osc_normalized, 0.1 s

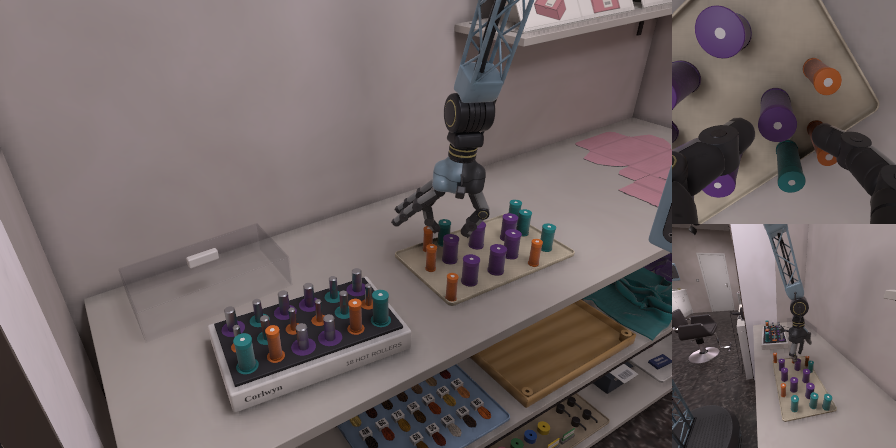R 736 -82 104, 5 6 -100, 70 71 7, 47, tips 0 -36 176, 30 124 157, 0 34 178, -30 125 157. Camera -17 663 750, 74 -43 -52, -53 -85 -5

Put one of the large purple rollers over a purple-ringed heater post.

[0.004, -0.007, -0.002, 0.000, 0.000, 0.000, 0.39, 0.000, 0.000, 0.000, 0.000, 0.000, 0.000, 0.000, 0.000, 0.000, 0.000, 0.000, 0.000]
